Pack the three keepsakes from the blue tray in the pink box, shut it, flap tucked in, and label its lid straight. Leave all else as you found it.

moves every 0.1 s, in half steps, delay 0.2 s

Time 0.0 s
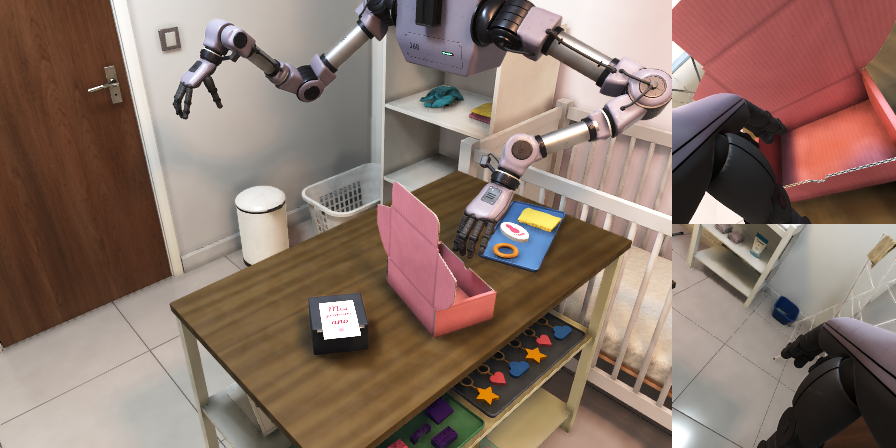C531 R393633637500600500423500436096t515488623i526605624m505606625r484606622l460602603e468632687 L573675520500600500577500564096t515512623i526395624m505394625r484394622l460398603e668602553

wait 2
Lr501511501l500502501
Lr504542494l505524507
Lr505563467l511553495
Lr504551447l512561467
Lr501523457l507539453
Lr500504478l502511465
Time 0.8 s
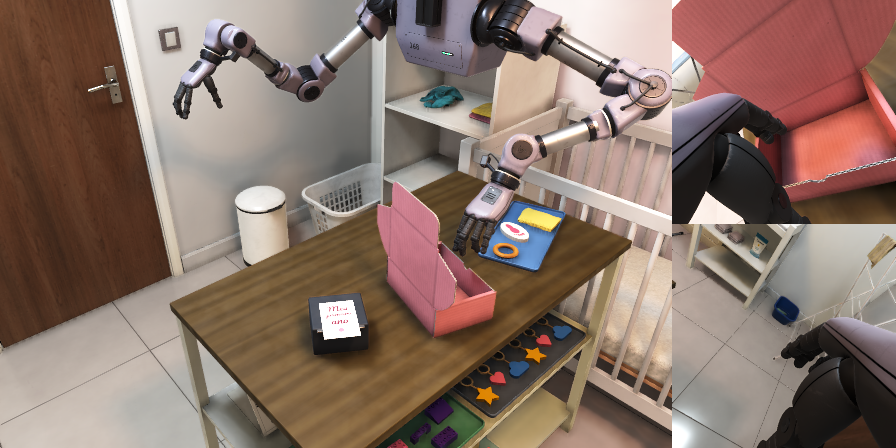C531 R393633637500600500423500436096t515488623i526605624m505606625r484606622l460602603e468632687 L573675520500600500577500564096t515512623i526395624m505394625r488436614l466424610e668602553

Lr500501493l499498485
Lr500500495l500499494
hold
Rr501490501l500498501
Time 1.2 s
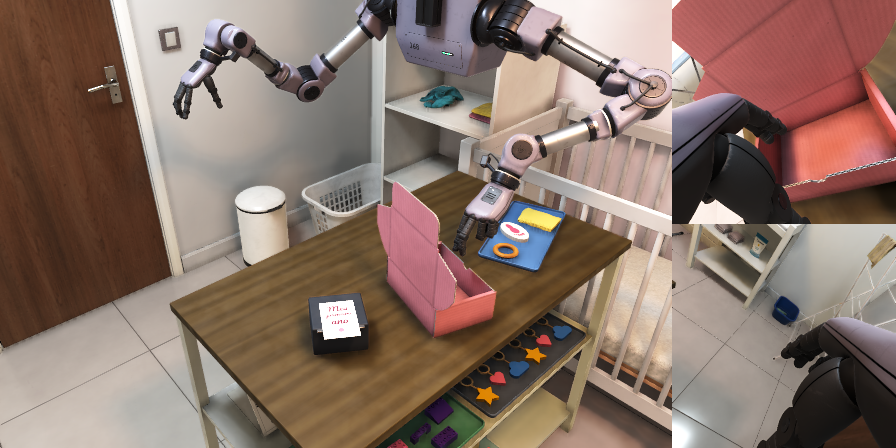C531 R393633637500600500423500436096t515488623i526605624m505606625r484606622l460602603e468632687 L573675520500600500577500564096t515512623i526395624m505394625r489460570l473462563e668602553

Rr504458494l505476507 Lr500500499
Rr505437467l511447495
Rr504448447l512439467
Rr501477456l507461453
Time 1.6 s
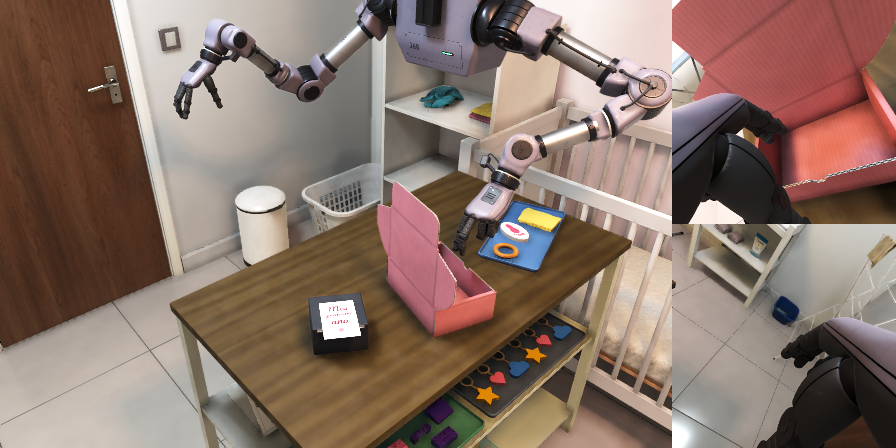C531 R393633637500600500423500436096t515488623i526605624m505606625r485591623l462596606e468632687 L573675520500600500577500564096t515512623i526395624m505394625r489460567l473462560e668602553

Rr500496478l502489465
Rr500499493l499502485
Rr500500495l500501494
B501498503
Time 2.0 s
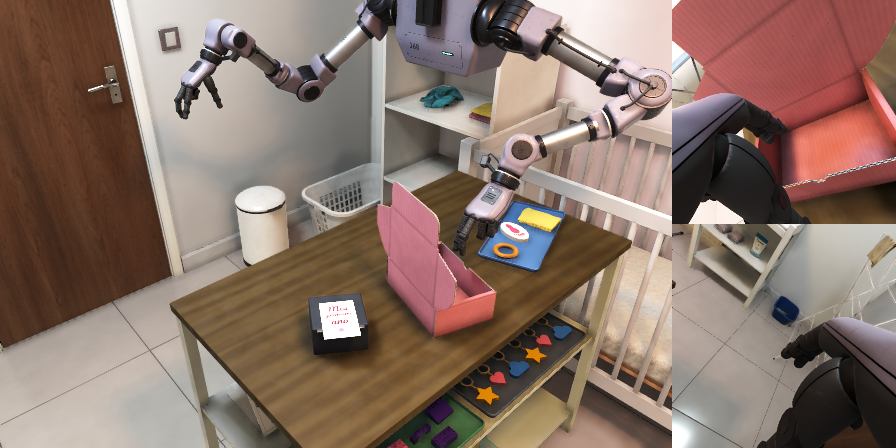C531 R393633637500600500423500436096t515488623i526605624m505606625r489540571l473537566e468632687 L573675520500600500577500564096t515512623i526395624m505394625r489460566l473462560e668602553

B504494510
B509489519
B514482529
B518477538
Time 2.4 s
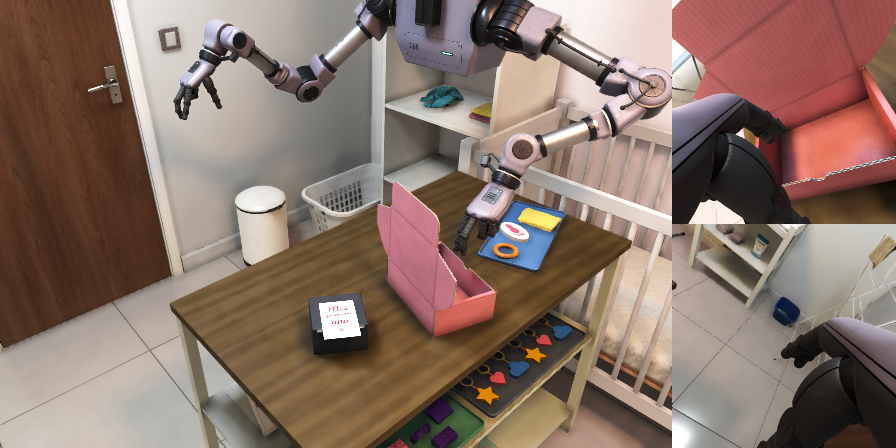C531 R393633636500600500424500435096t515488623i526605624m505606625r489540566l473538560e467632686 L573675520500600500576500565096t515512623i526395624m505394625r489460566l473462560e668602555

B522472547
B525468555
B529464562
B532461567
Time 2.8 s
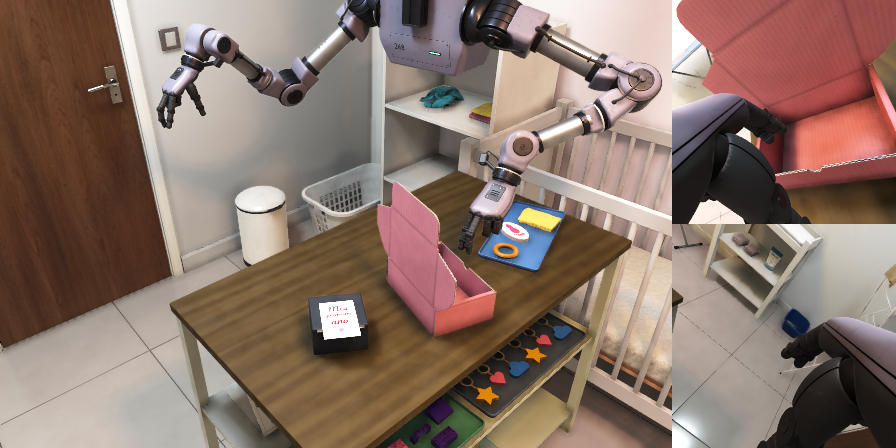C531 R384633618500600500432500427096t515488623i526605624m505606625r489540566l473538560e452632676 L576675523500600500568500573096t515512623i526395624m505394625r489460566l473462560e666602568

B535458572
B537455576
B537455577
B538454579
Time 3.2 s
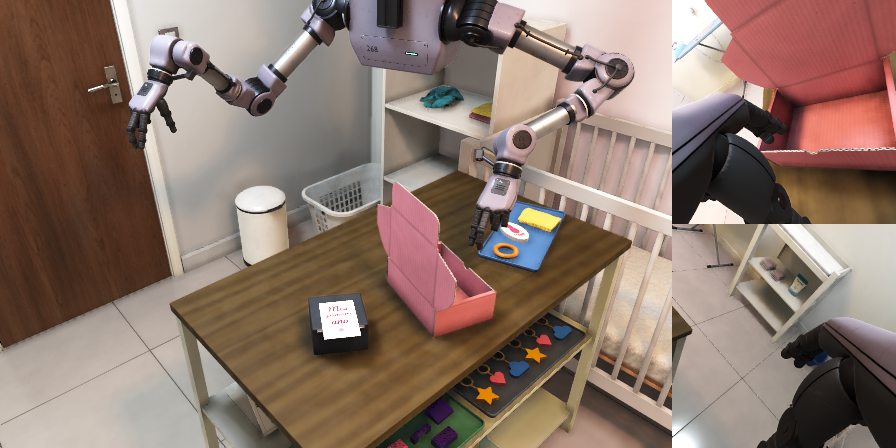C531 R373633582500600500448500414096t515488623i526605624m505606625r489540566l473538560e427632653 L580675529500600500552500586096t515512623i526395624m505394625r489460566l473462560e660602592

B538455579
B537456577
B537456577
B535457574
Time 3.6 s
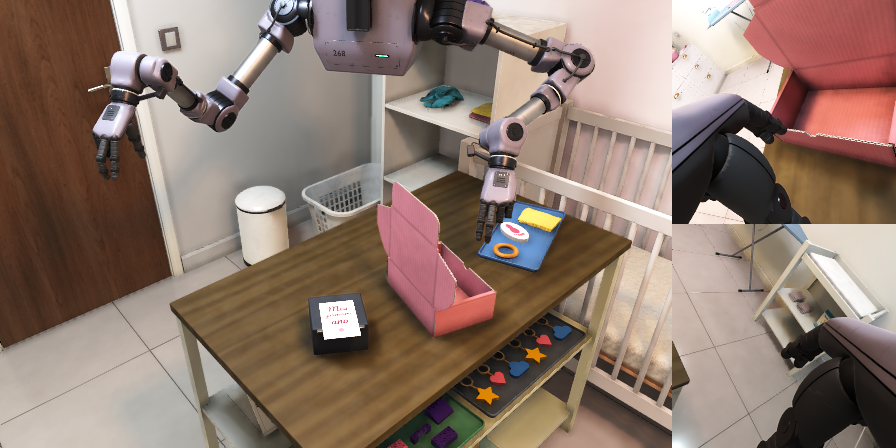C531 R369633540500600500470500405096t515488623i526605624m505606625r489540566l473538560e405631622 L583675537500600500530500595096t515512623i526395624m505394625r489460566l473462560e646602617

B533459570
B530464562
B527467556
B523471549
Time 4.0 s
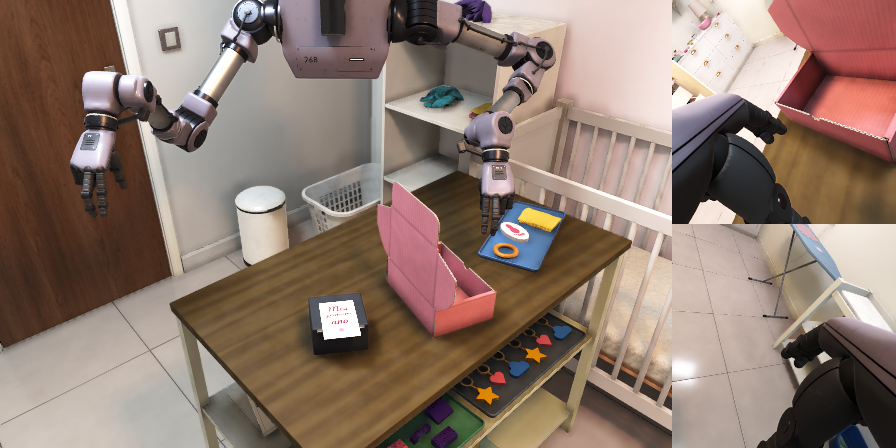C531 R375633499500600500492500400096t515488623i526605624m505606625r489540566l473538560e392631588 L584675545500600500508500600096t515512623i526395624m505394625r489460566l473462560e627602637

B518477540
B514481532
B510487521
B506492513
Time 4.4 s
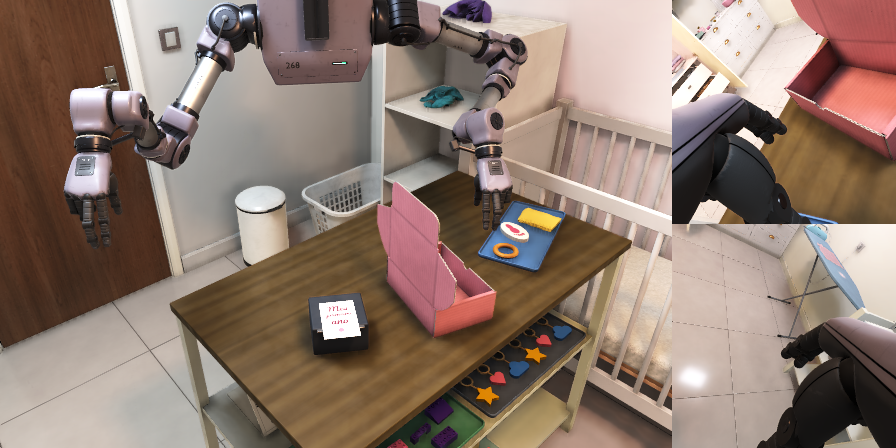C531 R384633473500600500508500400096t515488623i526605624m505606625r489540566l473538560e388631563 L584675551500600500492500600096t515512623i526395624m505394625r489460566l473462560e613602648

hold
hold
hold
hold
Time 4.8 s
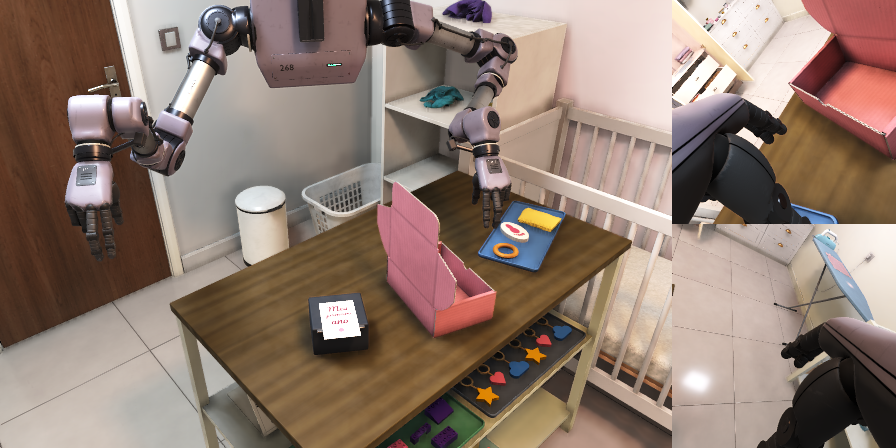C531 R388633466500600500512500401096t515488623i526605624m505606625r489540566l473538560e387632556 L584675552500600500488500599096t515512623i526395624m505394625r489460566l473462560e608602651

hold
hold
hold
R500494500e500494500 L500494500e500494500
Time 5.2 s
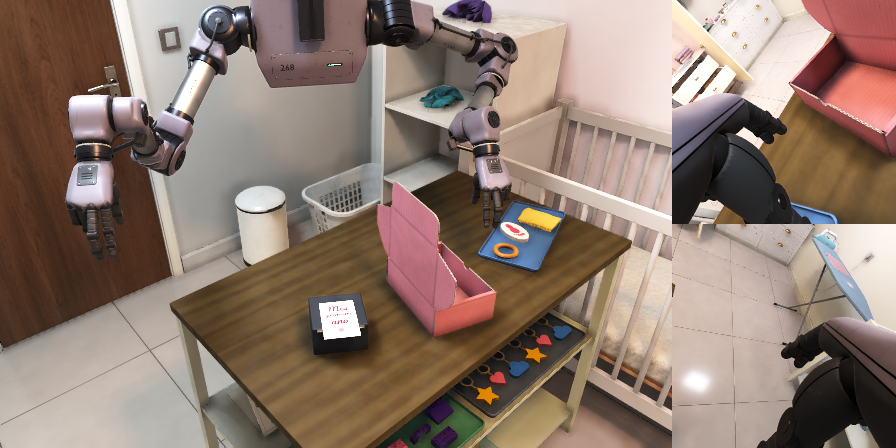C531 R388633466500600500512500401096t515488623i526605624m505606625r489540566l473538560e387632556 L584675552500600500488500599096t515512623i526395624m505394625r489460566l473462560e608602651

R500480500e500480500 L500480500e500480500
R500462500e500464500 L500464500e509448492
R500452500e500456497 L500452500e522420477
R501450498e501454496 L502448501e517426480
R500450500e500454497 L502448501e508444491
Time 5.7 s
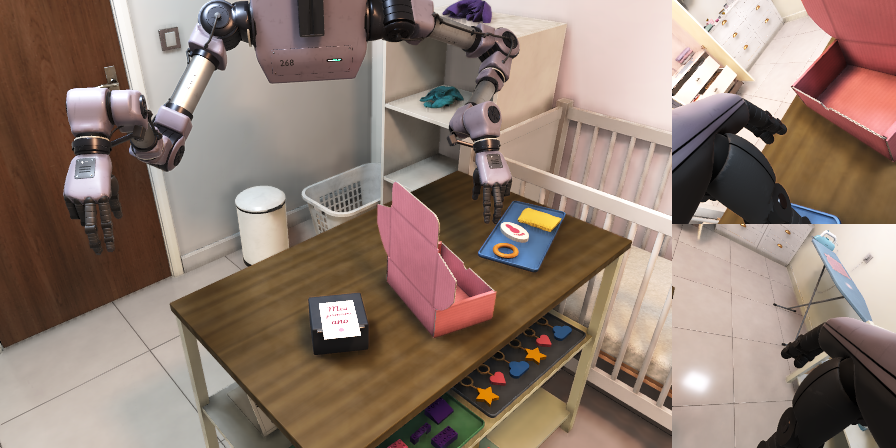C531 R388628466500600500512500401096t515488623i526605624m505606625r489540566l473538560e387627556 L584671552500600500488500599096t515512623i526395624m505394625r489460566l473462560e609596650

R499454502e498456499 L502452501e503454497
R500456500e500456500 L502454501e500456500
R501462498e502458501 L503458503e497462503
R500470500e501462506 L502468501e474504528
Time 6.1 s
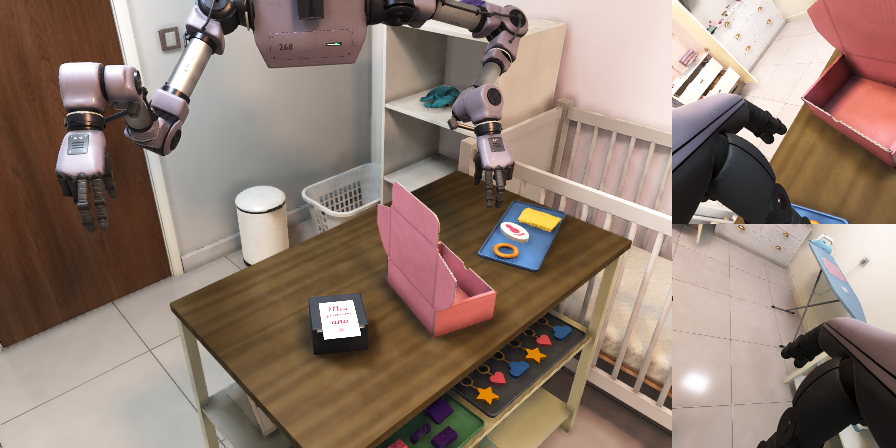C531 R388617466500600500512500401096t515488623i526605624m505606625r489540566l473538560e387617555 L584660552501600500487500599096t515512623i526395624m505394625r489460566l473462560e611582647

R499486502e499480504 L500484503e476520527
Le491508508
hold
hold
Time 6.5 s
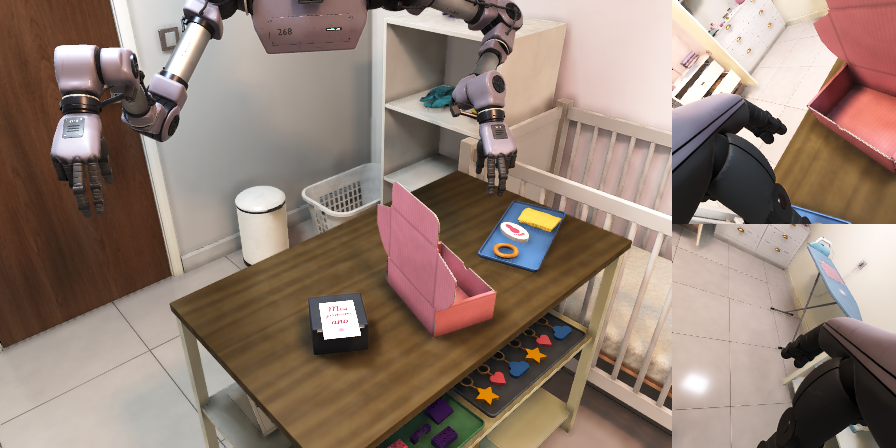C531 R388611466500600500512500401096t515488623i526605624m505606625r489540566l473538560e387609556 L584653552500600500488500599096t515512623i526395624m505394625r489460566l473462560e608580651

hold
R506502502498496499500t500501500i500499500m500499500 L504504501500504500500t500499500i500501500m500501500
R513506506496490499500t500504501i500496501m500495500 L510512503500510500500t500496501i500504501m500504500e523456478
R523512513493480499500t500507501i499493501m500492500 L516524506501520498500t500493501i499507501m500508500e524450471
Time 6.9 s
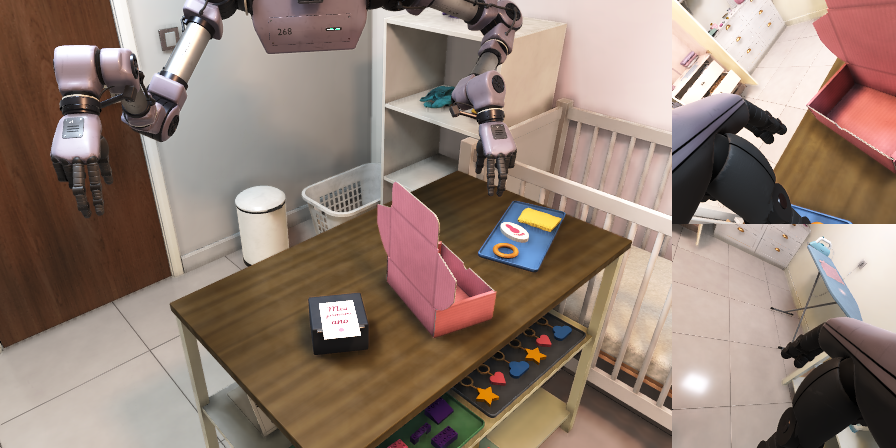C531 R388611466500600500512500401096t515488623i526605624m505606625r489540566l473538560e387609556 L584653552500600500488500599096t515512623i526395624m505394625r489460566l473462560e608580651

R530516520490472497500t500510501i499491501m500490500 L521534509503528500500t500491501i499507501m500510500e521454471
R536518522488468495500t500511501i499490500m500490500 L525538513503532500500i499505500m500505500e511476483
R536520522488466495500t500511500i499490500m500489500 L527538514501534498500t500495500i500504500m500505500e494512511
R536522522488466495500t500511500i499490500m500489500 L526538516500534500500t500499500i500501500m500501500e491520514
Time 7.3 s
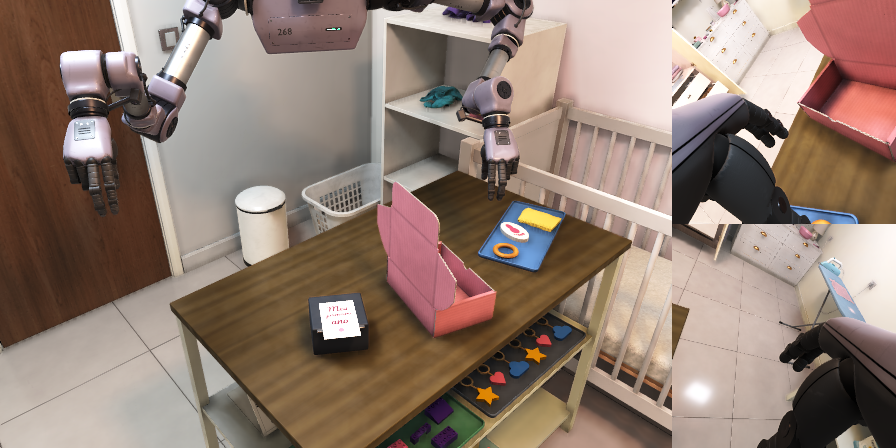C531 R393614469502600495526495404088t515495624i525598626m505599625r489540566l473538560e384612561 L587658554501600501502499600089t515505624i525402626m505401625r489460566l473462560e613570645

R535520524488466495500t500507500i500498500m500496500r500500499l500500499 L524536518502534501500t500492501i500503500m500505500r500500499l500500499
R539520522488466495500t500501500r500499500 L529532519501536498500t500499500i500500499m500501500r500501500
R536520522488466495500t500501500i500499500m500498500r500499500 L528528520500536500500t500497500i500501500m500501500r500501500
R535520521488466495500t500506500i500497500m500496500r500500499 L529528521501534498500t500502499r500500501
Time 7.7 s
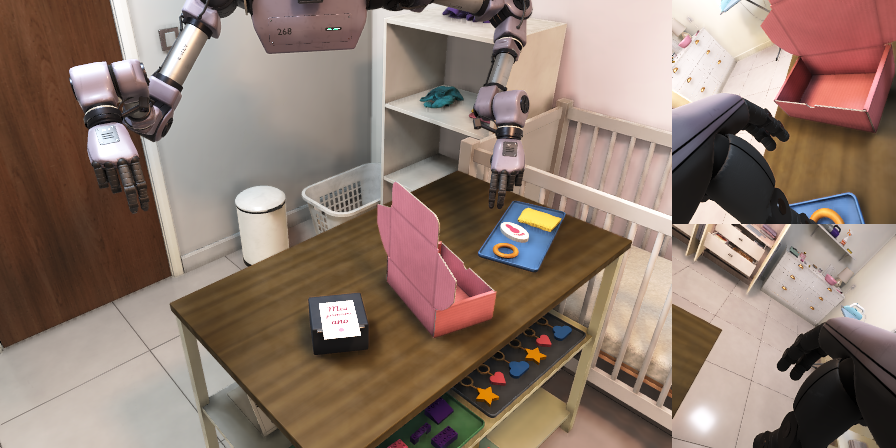C531 R401618473506599487550485414064t515508625i524587626m505586625r489540566l473538560e379614570 L593667558501600502528498596080t515500625i525405626m505405625r489460566l473462560e612572646

R536522522488466495500t500499500i500501500m500499500r500501500l500500501 L529530521501534498500t500502500i500501500r500499500l500500501
R536520522488466495500t500501500i500499500m500499500 L528528526502534501500
R536520522488464495500t500498500i500498500r500500501 L530526533502536501500
R538522521490466497500 L535524536500536500500
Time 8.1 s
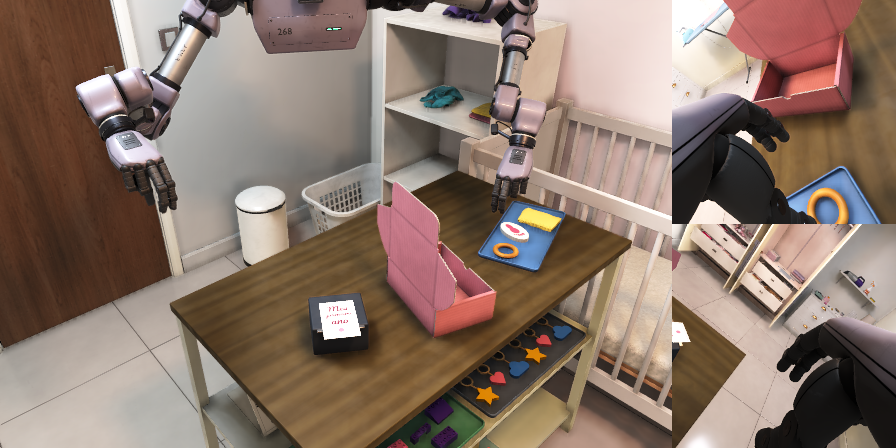C531 R409623478513597480569477432060t515511625i524586626m505584625r489540565l473538559e376616575 L600673562502600502551497586077t515499624i525406626m505407625r489460566l473462559e614570642

R536522522488466495500 L537526543499538502500
R536520522488466495500 L540524546500536503500
R535522521488466495500 L540524546500536503500
R538522521488464495500 L538524545500534500500
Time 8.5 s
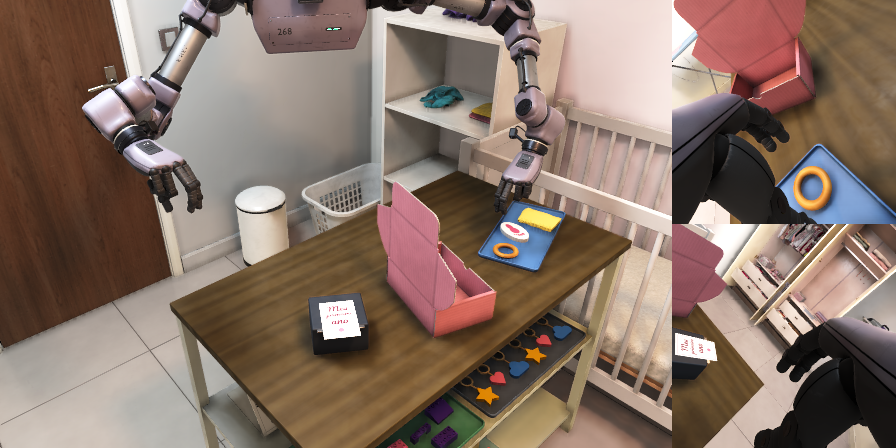C531 R418627483522595476584469455061t515509625i524585626m505584625r489540566l473538560e376617578 L607679570502600500573498568079t515500625i525407625m505407625r489460566l473462560e612575642

R536522522490466497500 L537524540500532500500
R536520519490466497500 L529518531502524501500
R536520519488466495500 L518510520502516501500
R536520519487466497500 L510504510
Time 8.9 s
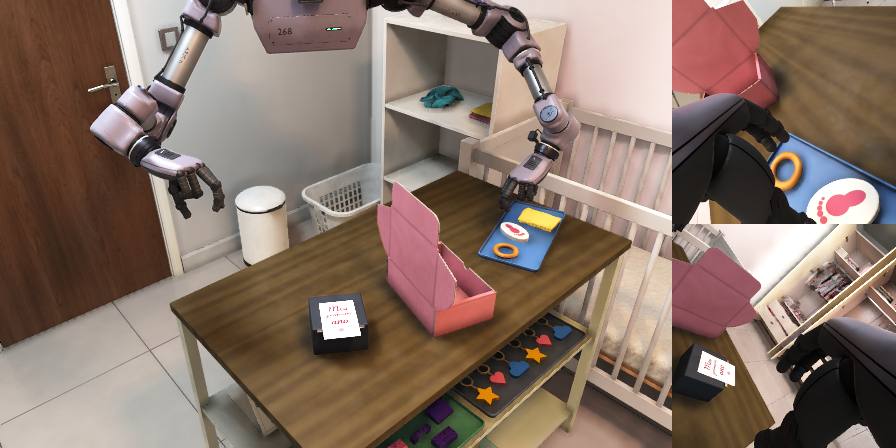C531 R426632488531592474591464482061t515509625i524585626m505584625r489540566l473538560e379619578 L616684580500600500588500547079t515500625i525407625m505407625r489460566l473462560e609584642

R535522521488466498500 L502502504
R538520521490466497500
R538520521490464497500
R538522521488464495500
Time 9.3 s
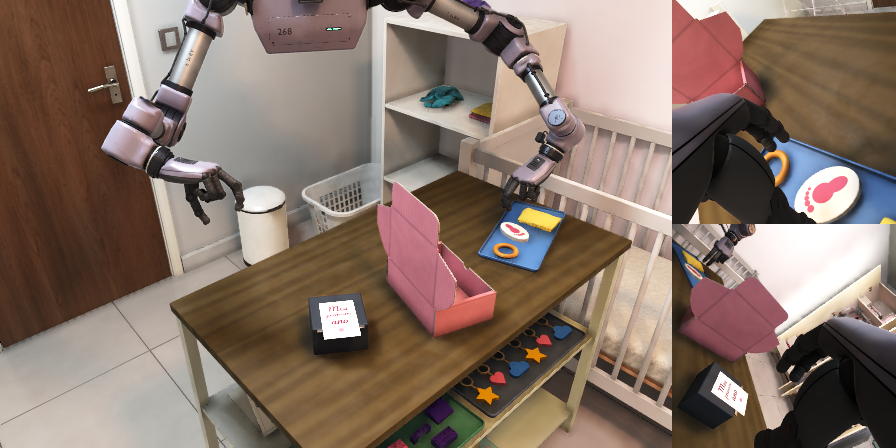C531 R435637492540588475592461510061t515509625i524585626m505584625r489540566l473538560e385622576 L618686583500600500591500541079t515500625i525407625m505407625r489460566l473462560e608587642

R538522521487466497500
R536520519488468498500
R534520518490468497500
R525514513493474496500
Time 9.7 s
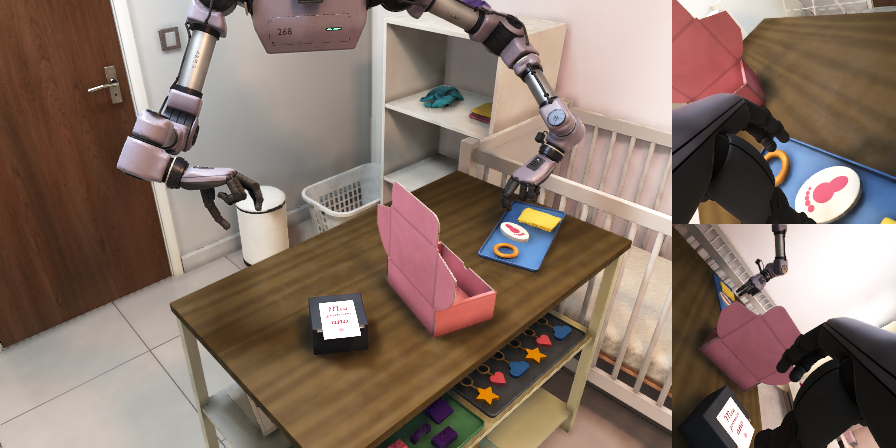C531 R443641497549585479584461537061t515509625i524585626m505584625r489540566l473538560e394624573 L618686583500600500591500541079t515500625i525407625m505407625r489460566l473462560e608587642

R516510508496484499500
hold
R502502501500498500500
hold
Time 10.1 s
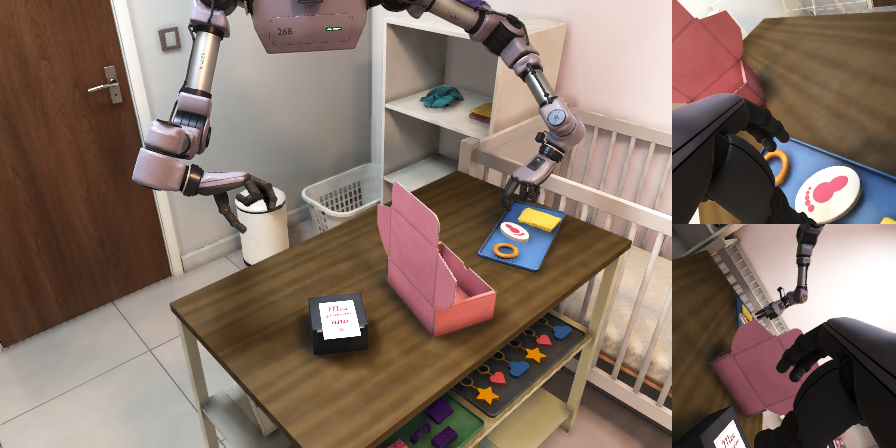C531 R450644500554582483575462555061t515509625i524585626m505584625r489540566l473538560e402625570 L618686582500600500591500541079t515500625i525407625m505407625r489460566l473462560e608587642

hold
L500516500
L500534500500502500500
L497560500
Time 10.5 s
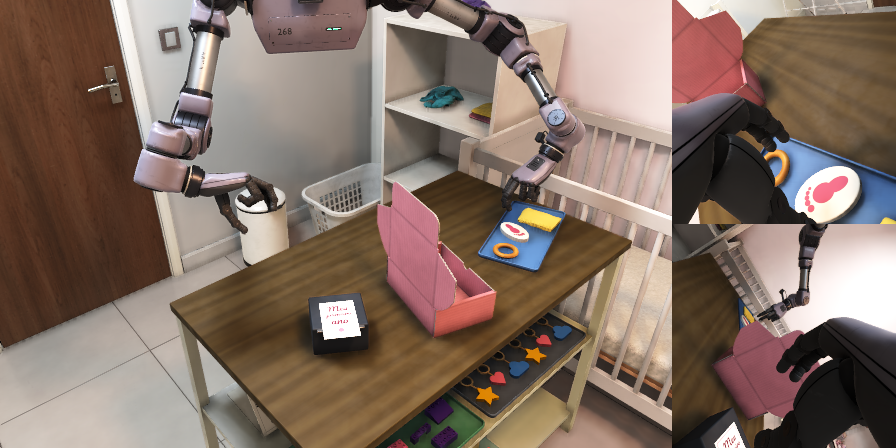C531 R450645500554582484574462555061t515509625i524585626m505584625r489540566l473538560e402625570 L618686583500600500591500541079t515500625i525407625m505407625r489460566l473462560e608587642

R500498500 L499576502498502499500
L496574502
L497560500
L500542500
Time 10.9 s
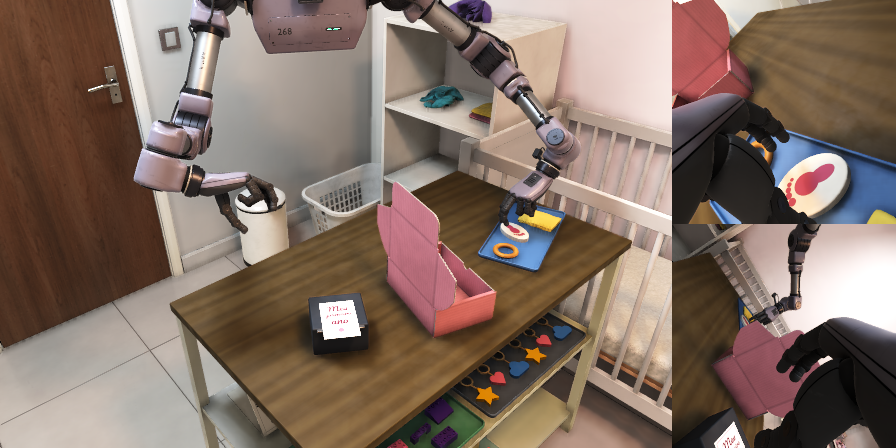C531 R450645500554583484574462555061t515509625i524585626m505584625r489540566l473538560e402625570 L618700583499600499592501540079t515500625i525407625m505407625r489460566l473462560e600602638

L501524498
L502510501
hold
L500500500
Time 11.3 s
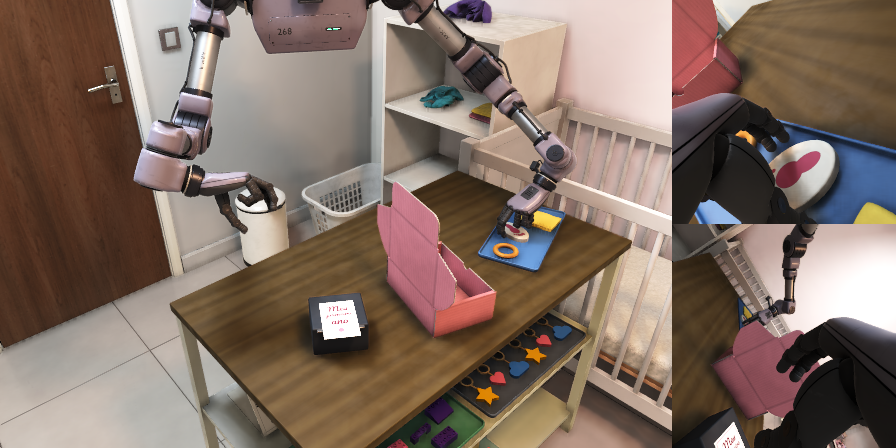C531 R450645500554582484574462555061t515509625i524585626m505584625r489540566l473538560e402625570 L618708583500600499592500540079t515500625i525407625m505407625r489460566l473462560e594610631

hold
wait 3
L500504500
L500506500
L500506500
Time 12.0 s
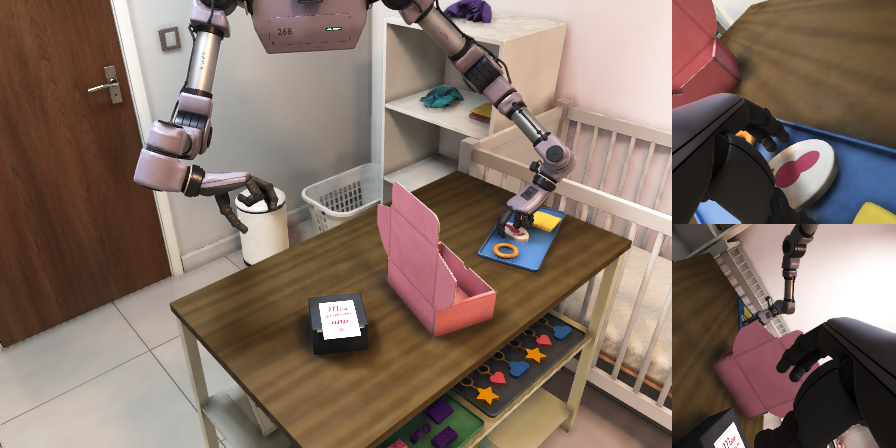C531 R450645500554582484574462555061t515509625i524585626m505584625r489540566l473538560e402625570 L618708583500600500592500540079t515500625i525407625m505407625r489460566l473462560e594610631

L500504500
L500500500
hold
hold
hold
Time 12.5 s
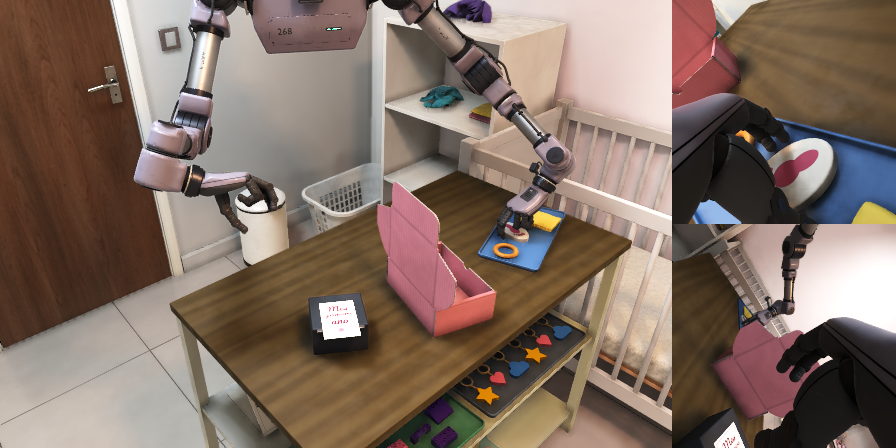C531 R450645500554582484574462555061t515509625i524585626m505584625r489540566l473538560e402625570 L617709583500600499592500540079t515500625i525407625m505406625r489460566l473462560e593611630

hold
hold
L502500501
L502498501
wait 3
Lt500498500i500505500m500504500
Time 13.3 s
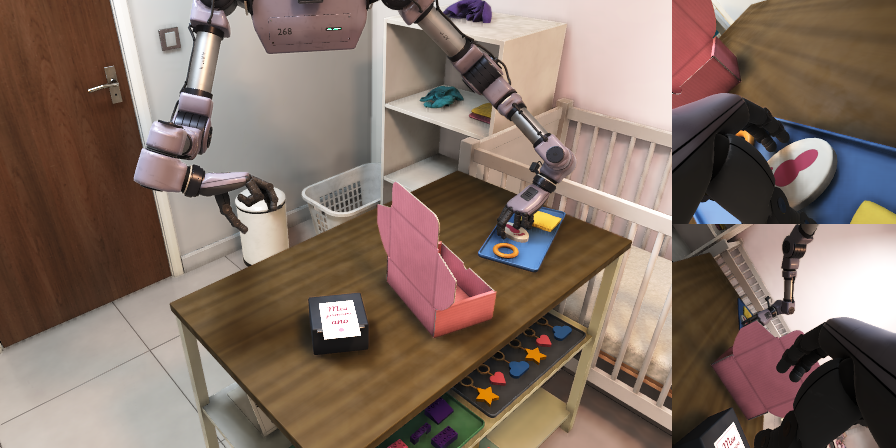C531 R450645500554582484574462555061t515509625i524585626m505584625r489540566l473538560e402625570 L618708583500600500592500540079t515500625i525407625m505406625r489460566l473462560e594610630

Lt500494500i499508500m500507500
Lt500491500i499511500m500510500
Lt500489500i499511500m500511500
Lt500490500i499507500m500511500
Lt500490500i500505500m500505500
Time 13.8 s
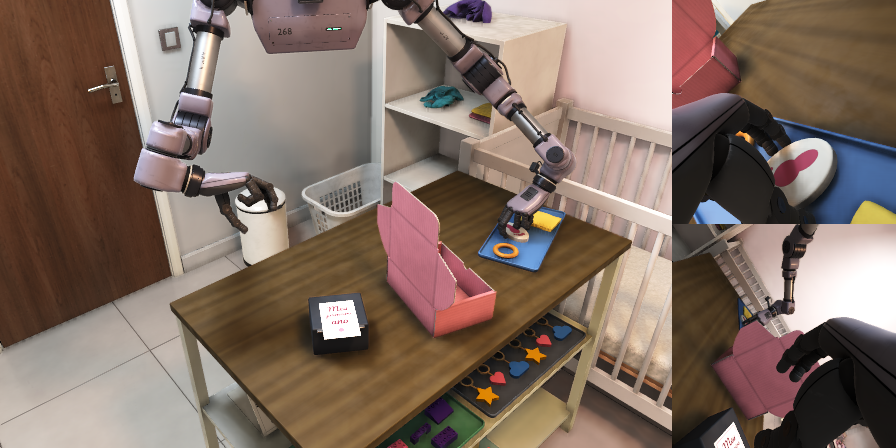C531 R450645500554582484574462555061t515509625i524585626m505584625r489540566l473538560e402625570 L618708583500600500592500540063t515493625i524416625m505415625r489460566l473462560e594610630

Lt500501500i500501500m500500499
Lt500496499i500503500m500502499r500500499l500500499
Lt501490499i500506500m500505499r500500497l500500497
Lt501485498i499507499m500507499
L500494500t501486499r500500497
L500486500t501485499i499509499m500508499r500500497l500500498
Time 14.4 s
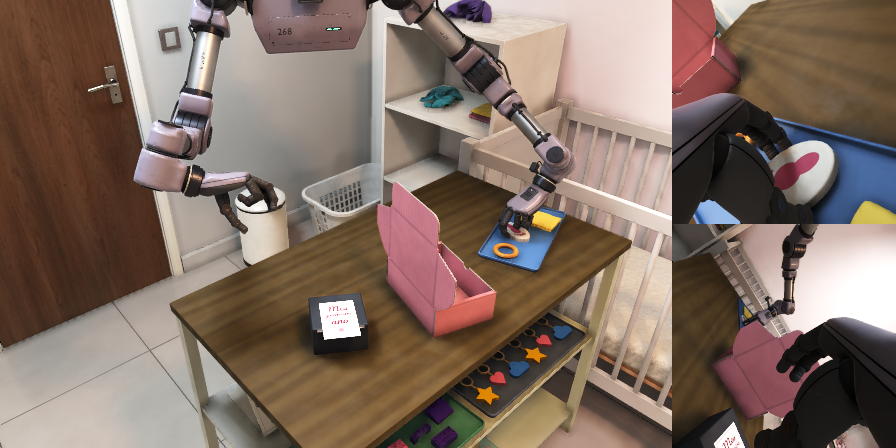C531 R450645500554582484574462555061t515509625i524585626m505584625r489540566l473538560e402625570 L618708583500600500592500540054t515489624i523420625m505420625r489460565l473462559e594610630

L498474493l500500498
L490458484r500500497l500500498
L478450467500498500500t501484498r500499497l500500498
L462452445502496501500
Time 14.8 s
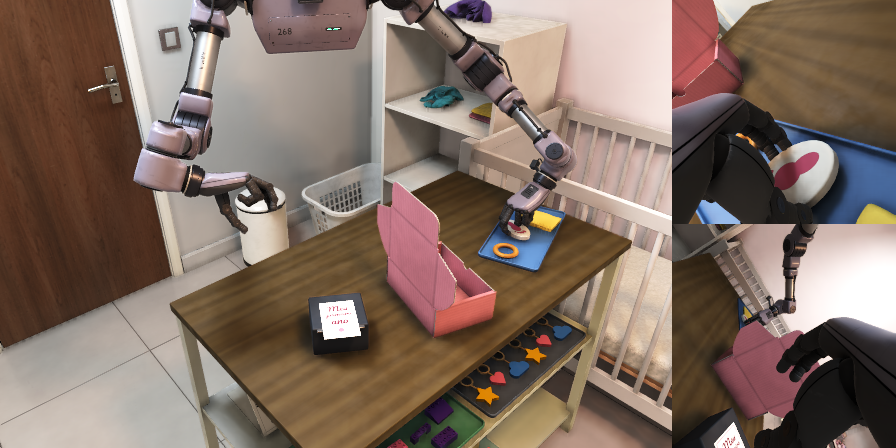C531 R450645500554582484574462555061t515509625i524585626m505584625r489540566l473538560e402625570 L617705582500600500592500540053t515489624i523421625m505421625r489460561l473462556e595608633

L450454428502494501500r500499497l500499498
L447456420500492500500
L446456417499492502500
L445456419499492502500r500499499l500499498
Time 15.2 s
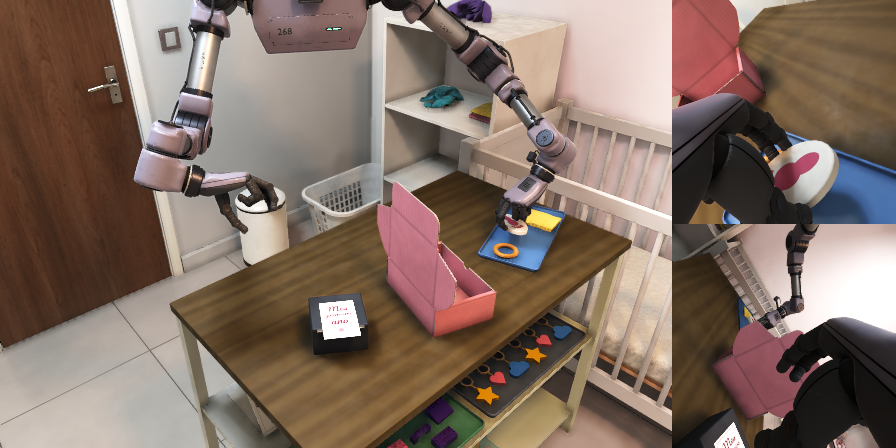C531 R450645500554582484574462555061t515509625i524585626m505584625r489540566l473538560e402625570 L610695571500600501591500542053t515489624i523421625m505421625r488459558l473462554e598604637

L447460420500492500500
L448462421500490500500
L450472422499486502500
L456486428499478502500
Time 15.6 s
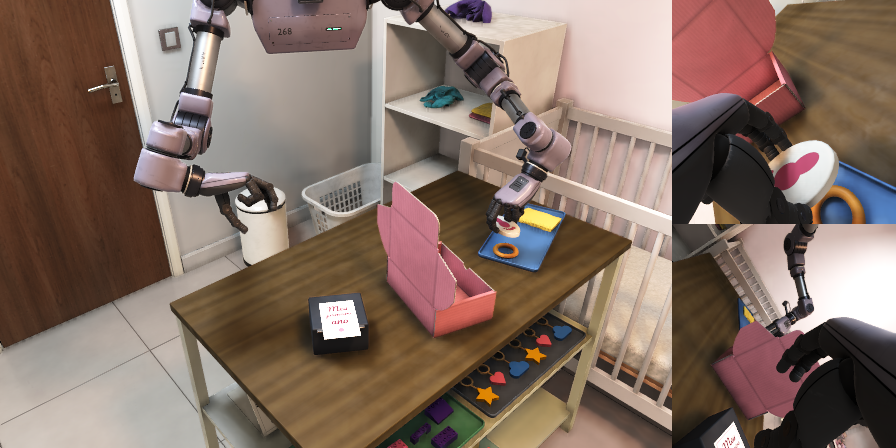C531 R450645500554582484574462555061t515509625i524585626m505584625r489540566l473538560e402625570 L598686554500600501588499548053t515489624i523421625m505421625r488458556l472461552e595609633

L455496432500476500500
L448500431498478499500
L436502429498484499500
L428500427500492500500
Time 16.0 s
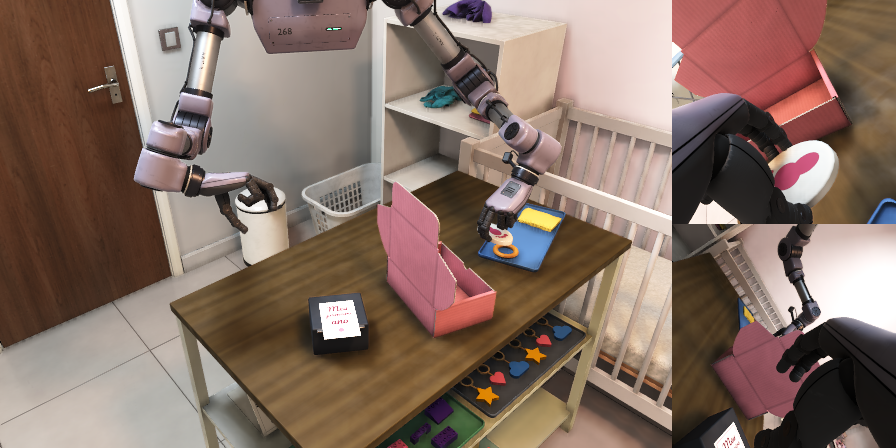C531 R450645500554582484574462555061t515509625i524585626m505584625r489540566l473538560e402625570 L588682537500600501580500560053t515489624i523421625m505421625r488457556l472461551e586618624

L423498426500496500500
L425498428
L425500431500498500500
L427504432500498500500
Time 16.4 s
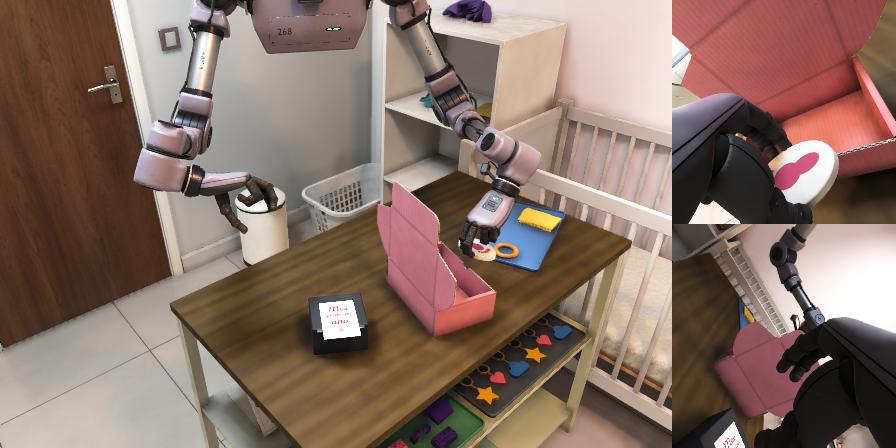C531 R450645500554583484574462555061t515509625i524585626m505584625r489540566l473538560e402625570 L572682521499600501575500566053t515489624i523421625m505421625r488457556l472461551e569628611

L436522439498498499500
L453548459
L475572480
L491590492
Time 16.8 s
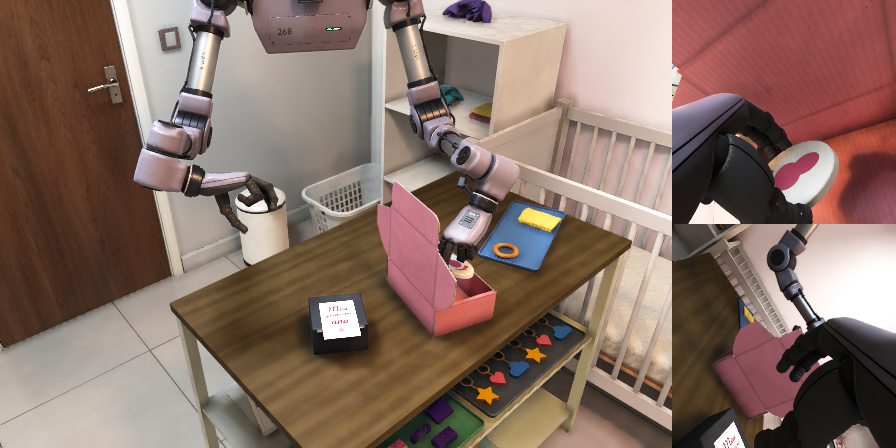C531 R450645500554583484574462555061t515509625i524585626m505584625r489540566l473538560e402625570 L557684506499600501574500568053t515489624i523421625m505421625r488457556l472461551e553630597

L497588500
L502570501
L502548501
L502526501
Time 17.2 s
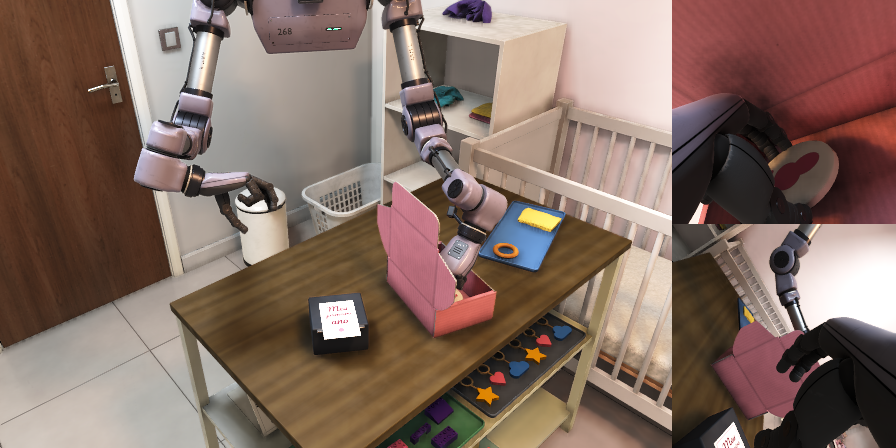C531 R450645500554582484574462555061t515509625i524585626m505584625r489540566l473538560e402625570 L553702504500600501574500567053t515489624i523421625m505421625r488457556l472461551e548629589

L500510500
hold
hold
L502504501t501488499i500506499m500505499l500499500
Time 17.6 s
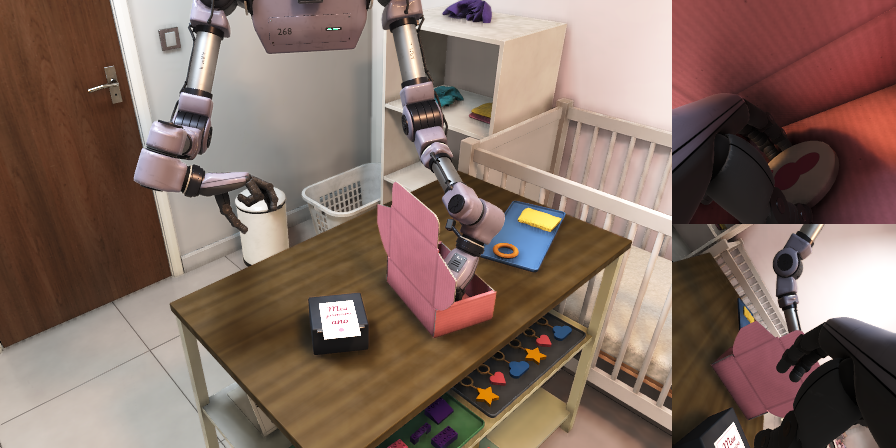C531 R450645500554582484574462555061t515509625i524585626m505584625r489540566l473538560e402625570 L553709504500600500574500568053t515489624i523421625m505421625r488457556l472461551e548627586

Lt500496500i500502500m500502500
Lt500501500i500499500m500499500l500501500
Ll500501500
Lt500501500i500499500m500499500
L500500500i500499500m500499500
L499486502t500503500i500497500m500497500
L500466500t500506500i501492500m500491500r500501503l500501502
L502438501t500508500i501490500m500489500r500502506l500501505
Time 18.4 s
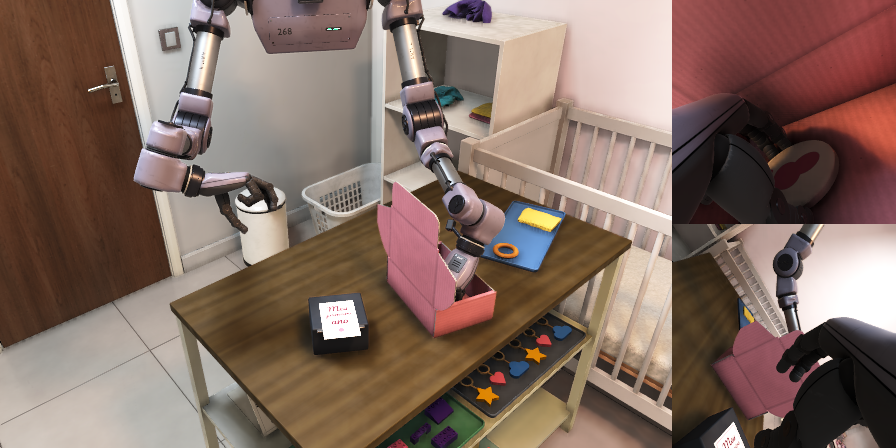C531 R450645500554582484574462555061t515509625i524585626m505584625r489540566l473538560e402625570 L553709504500600500574500568057t515491624i524419625m505420625r488457556l472461551e548627586

L503418503t500509500i501489500m500489500r500503507l500501506
L510420510502508501500t500505500r500501506l500501505
L518436520502516501500t500502500r500500504l500500504
L529456531500524500500r500500503l500500502
